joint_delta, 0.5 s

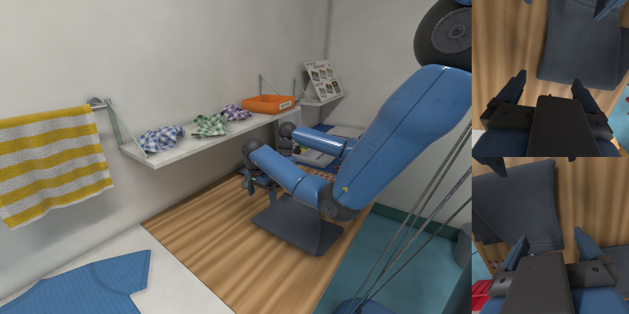R joints -15 16 88 12 -101 -72, 519 -48 909, 0 21 -98, 100 0 0, 93. L joints -11 16 89 12 -103 -76, 520 83 909, -1 -21 -98, -100 1 0, 93. Torso joints 756. Base. Camera 86 669 1408, 63 -66 -41, -74 -67 -6

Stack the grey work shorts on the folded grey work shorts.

R500502504501494502500 L500501506500495502500 T482 B500500500
